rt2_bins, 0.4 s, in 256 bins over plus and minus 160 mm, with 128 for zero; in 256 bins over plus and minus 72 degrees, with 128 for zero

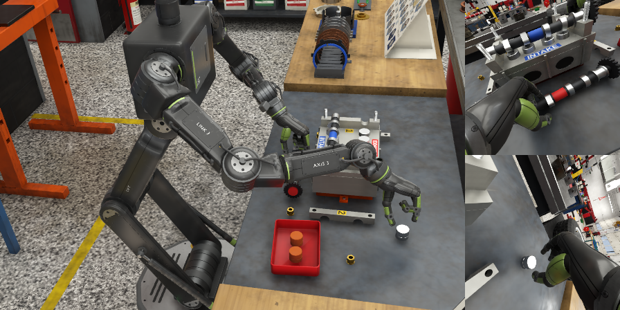R 680 -256 61, 14 -31 -94, 93 36 3, 27, tips 14 18 125, 15 76 126, 6 44 74, -10 41 66, -21 39 60. L 361 48 17, 1 -36 -93, -100 1 -2, 19, tips 15 -23 124, 15 -71 125, 7 -44 74, -10 -40 66, -21 -39 59. Base. Camera 560 -1371 1026, -23 79 -57, 97 22 -7

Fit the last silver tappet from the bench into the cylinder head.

0 127 128 127 128 128 128 183 128 128 128 128 128 128 128 128 128 128 128 128 128 128 128 128 128 128 128 128 128 205 128 128 128 128 128 128 128 128 128 128 128 128 128 128 128 128 128 128
